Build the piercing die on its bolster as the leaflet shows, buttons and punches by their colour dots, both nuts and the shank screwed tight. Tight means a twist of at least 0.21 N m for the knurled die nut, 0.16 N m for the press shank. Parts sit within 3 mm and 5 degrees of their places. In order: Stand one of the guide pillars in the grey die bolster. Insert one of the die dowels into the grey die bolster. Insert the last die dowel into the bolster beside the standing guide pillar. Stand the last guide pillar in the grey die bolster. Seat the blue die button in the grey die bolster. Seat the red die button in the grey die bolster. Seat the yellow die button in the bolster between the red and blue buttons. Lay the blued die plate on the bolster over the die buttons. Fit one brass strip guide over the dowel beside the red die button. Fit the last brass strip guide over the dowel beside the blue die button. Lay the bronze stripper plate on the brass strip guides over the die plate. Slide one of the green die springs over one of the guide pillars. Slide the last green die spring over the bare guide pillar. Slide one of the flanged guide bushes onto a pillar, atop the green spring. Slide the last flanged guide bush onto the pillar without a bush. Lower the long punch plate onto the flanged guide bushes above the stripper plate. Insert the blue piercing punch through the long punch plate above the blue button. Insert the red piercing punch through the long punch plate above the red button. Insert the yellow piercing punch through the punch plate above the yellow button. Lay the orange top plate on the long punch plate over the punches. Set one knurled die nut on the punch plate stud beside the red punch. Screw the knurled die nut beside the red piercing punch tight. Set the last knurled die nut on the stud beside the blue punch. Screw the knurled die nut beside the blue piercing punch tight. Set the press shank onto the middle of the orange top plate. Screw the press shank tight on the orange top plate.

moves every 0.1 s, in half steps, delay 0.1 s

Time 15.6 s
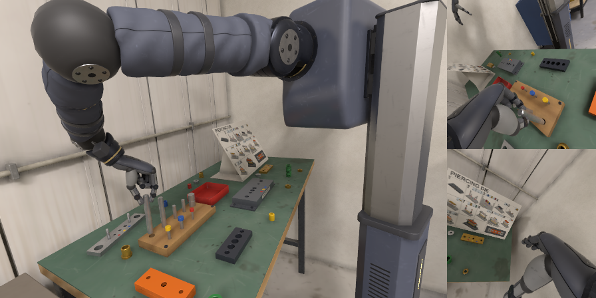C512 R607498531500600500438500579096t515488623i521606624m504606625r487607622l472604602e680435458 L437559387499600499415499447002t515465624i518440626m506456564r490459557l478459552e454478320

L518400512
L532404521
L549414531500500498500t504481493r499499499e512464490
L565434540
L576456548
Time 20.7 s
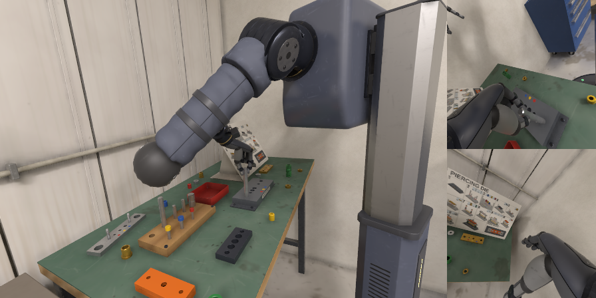C512 R607498531500600500438500579096t515488623i521606624m504606625r487607622l472604602e680435458 L511563439502600504415504447002t518465624i518440626m506455563r490457556l478458551e460528354

L500500500
L500512500
L500524500
L500520498
L500510498
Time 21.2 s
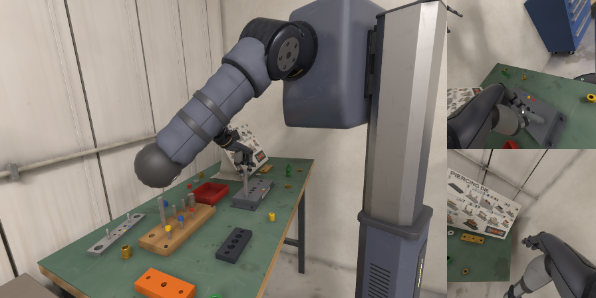C512 R607498531500600500438500579096t515488623i521606624m504606625r487607622l472604602e680435458 L511566439502600504415504447003t517465624i518440626m506455563r490457556l478458551e461529354

L500506500
L500504500
L500502500
hold
hold
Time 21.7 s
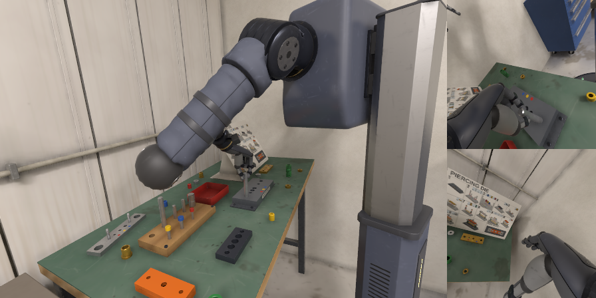C512 R607498531500600500438500579096t515488623i521606624m504606625r487607622l472604602e680435458 L511568439502600504415504447003t517465624i518440626m506455563r490457556l478458551e461529353

L500500500t502486496i501515495
Lt501495499i500505499
Lt500501500i500499500
Lt500502500i500498500
Lt500503500i500497500
Lt500504500i500496500
Lt499507500i499494500m500501505r500501502l501502502
Li499496499m500501506r500502506l500501503
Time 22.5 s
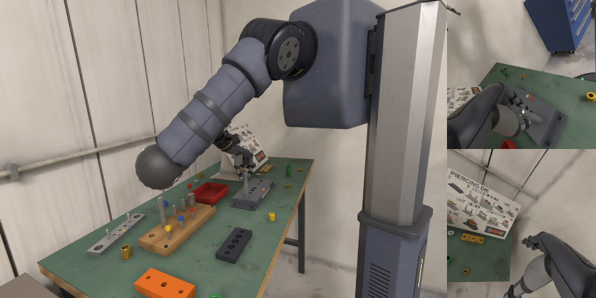C512 R607498531500600500438500579096t515488623i521606624m504606625r487607622l472604602e680435458 L511568439502600504415504447010t517470625i517435626m506455563r490457556l478458551e461529353

Li498498499m500500506r500501504l501502505
Lt499501500m500500506l500501503
Lm500500502r500500502
Lm500500502l500500502
Lm500500502r500500502
Lr500500502
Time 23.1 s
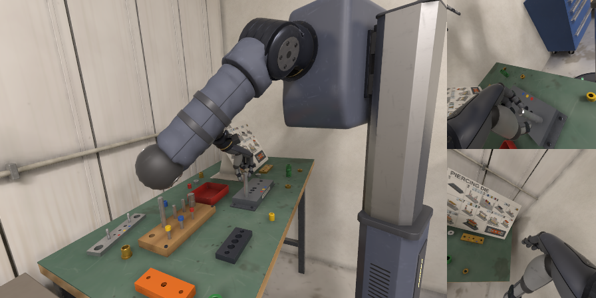C512 R607498531500600500438500579096t515488623i521606624m504606625r487607622l472604602e680435458 L511568439502600504415504447015t516474625i515432625m506456571r490459562l478460556e461529353

L500496500m500500502r500500502l501500502
L500478500m500500502r500500502
L498458498
L487444493500504502500r500501501
L470442486500508502500r500501501
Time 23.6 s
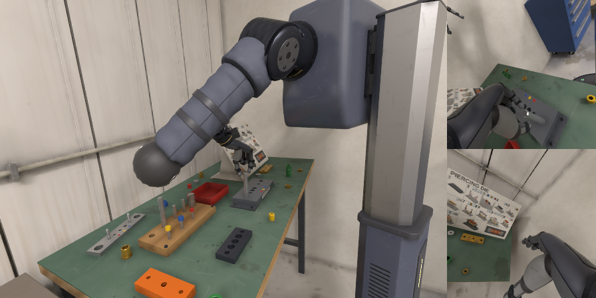C512 R607498531500600500438500579096t515488623i521606624m504606625r487607622l472604602e680435458 L511562438502600504415504447015t516474625i515432625m507457574r490459565l479461559e460528354

L442464474498510500500
L419492465498512500500
L411512459498514500500
L411524459498514502500
L412528459498514502500
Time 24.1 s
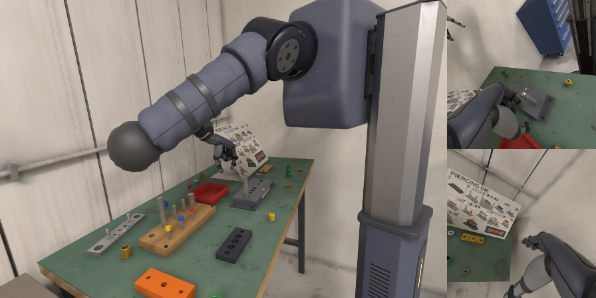C512 R607498531500600500438500579096t515488623i521606624m504606625r487607622l472604602e680435458 L493557430501600503410502457015t516474625i515432625m507457574r490460566l479460559e454516346

L414530462500514500500
L414530462500514502500
L412530459498514502500
L412530459498512502500
L416528462498512502500
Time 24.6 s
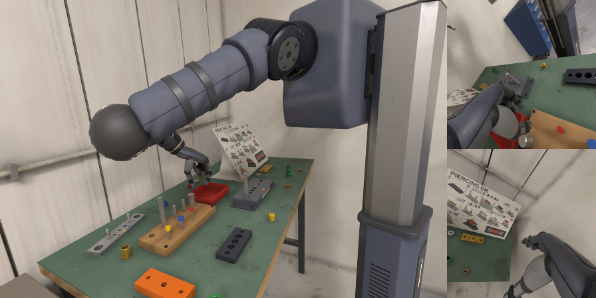C512 R607498531500600500438500579096t515488623i521606624m504606625r487607622l472604602e680435458 L469565418501600502405502469015t516474625i515432625m507457574r490460566l479460559e453509337

L425526466500512502500
L436522472500510502500
L450518477498508502500
L462512484498506502500
L479506492
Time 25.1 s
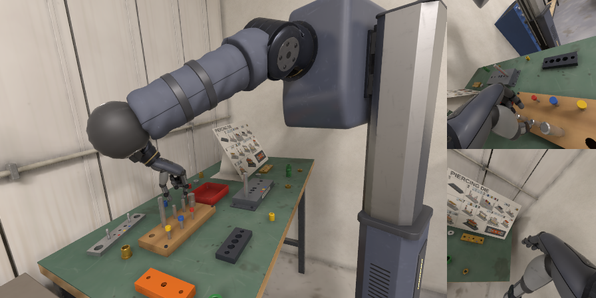C512 R607498531500600500438500579096t515488623i521606624m504606625r487607622l472604602e680435458 L451572410501600501403501478015t516474625i515432625m507457574r490460566l479460559e453507337

L495502497500502502500
hold
hold
L498518502
L497536504
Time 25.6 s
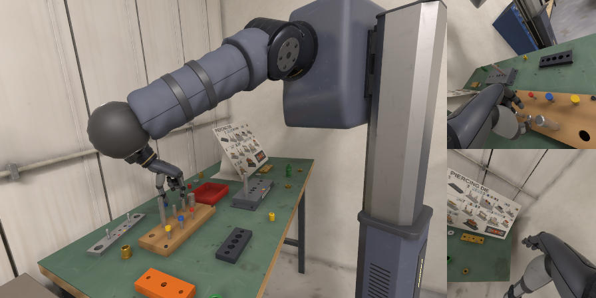C512 R607498531500600500438500579096t515488623i521606624m504606625r487607622l472604602e680435458 L449572409500600501402500479015t516474625i515432625m507457574r490460566l479460559e453508337

L500538502498500500500
L500530500
L500518500
hold
hold
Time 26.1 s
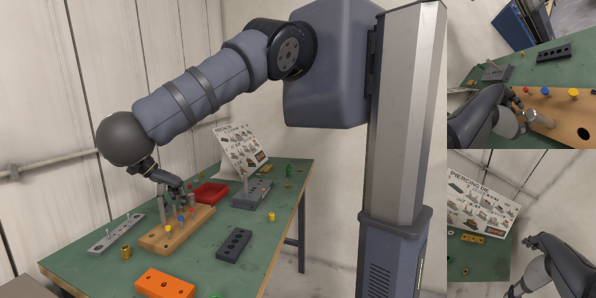C512 R607498531500600500438500579096t515488623i521606624m504606625r487607622l472604602e680435458 L449580410500600500402500479015t516474625i515432625m507457574r490460566l479460559e454512340

hold
Lt500495499i500503500
Lt500494499i500504500
Li500504500
Lt499497500i500504500
Lt499498500i500504500
Lt499498500i500504500
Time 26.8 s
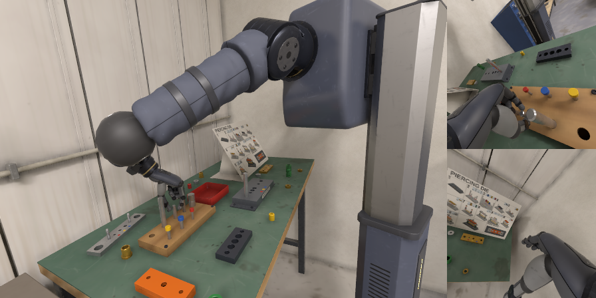C512 R607498531500600500438500579096t515488623i521606624m504606625r487607622l472604602e680435458 L449580410500600500402500479007t515469624i515436625m507456574r490460566l479460559e454512340

Lt500497500i500505500
Lt500497500i500505500
Lt500497500i500505500
Lt501500500i500502500
Lt501494498i501507497m500500499r500500499l500500499
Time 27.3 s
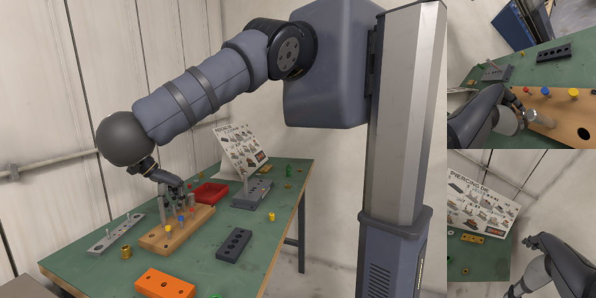C512 R607498531500600500438500579096t515488623i521606624m504606625r487607622l472604602e680435458 L449580410500600500402500479002t515466624i516442626m507456574r490460566l479460559e454512340

Lt501487496i502513495m500500497r500500497l500500497
Lt502483494i503516493
Li503515494m500500497r500500497
Lt502483494m500500497r500500497l501499498
Lm500500497l501499498
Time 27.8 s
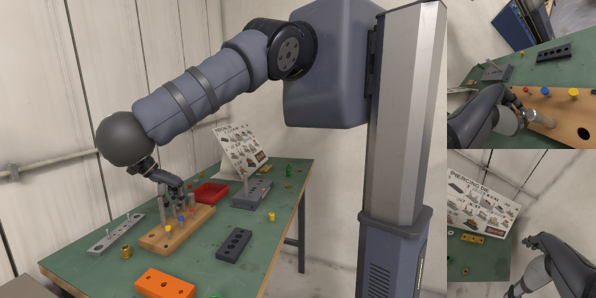C512 R607498531500600500438500579096t515488623i521606624m504606625r487607622l472604602e680435458 L449580410500600500402500479000t515465624i517443625m507456571r490460562l479460556e454512340

Lt502484495m500500497r500500497l501499498
L500496500m500500497l500500498
L500480500m500500497r500499497l500500498
L500460500
L504436503t503484494m500500497r500499498l500499498
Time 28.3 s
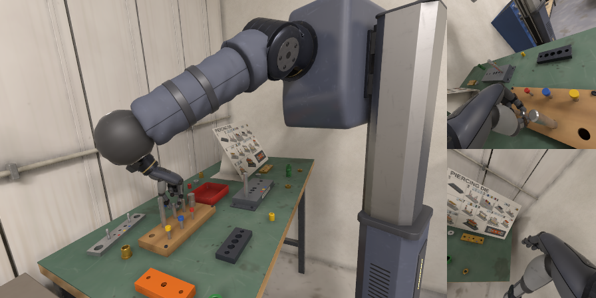C512 R607498531500600500438500579096t515488623i521606624m504606625r487607622l472604602e680435458 L449577410500600500402500479000t515464624i517443625m507456566r490459558l479459553e453511339

L512420509
L536422524
L561434541m500499498r500499499
L576454555
L585474561
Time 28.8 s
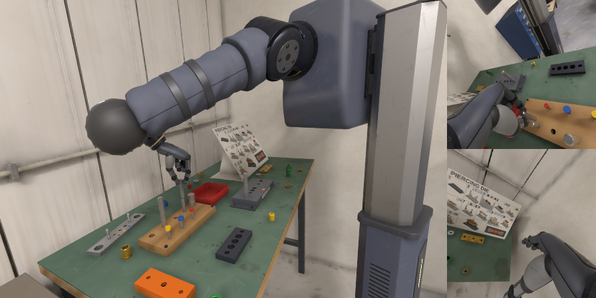C512 R607498531500600500438500579096t515488623i521606624m504606625r487607622l472604602e680435458 L457560415500600500402500479000t515464624i517443625m507456563r490459557l478459551e451506339

L589490563r499499499
L591498564
L591498564
L591498564
L591500564
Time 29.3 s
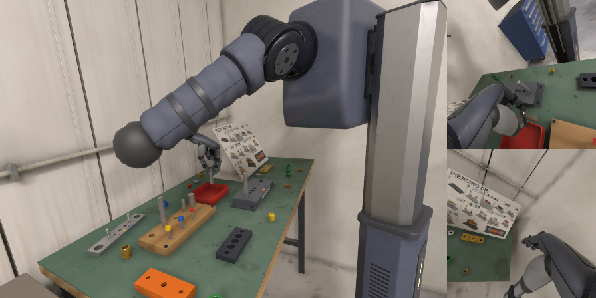C512 R607498531500600500438500579096t515488623i521606624m504606625r487607622l472604602e680435458 L483556434500600499402500479000t515464624i517443625m507455562r490457556l478458551e452517354

L591500564t504484494
L589498563
L589500562
L589502562
L589508562
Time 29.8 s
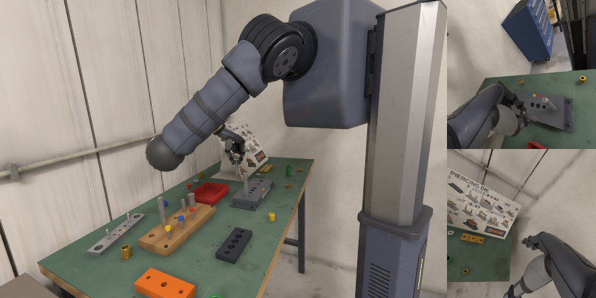C512 R607498531500600500438500579096t515488623i521606624m504606625r487607622l472604602e680435458 L508557452500600499402500479000t516464624i517443625m507455562r490457556l478458551e459527376

L585522561
L578536555
L557548540
L534556523
L514550509
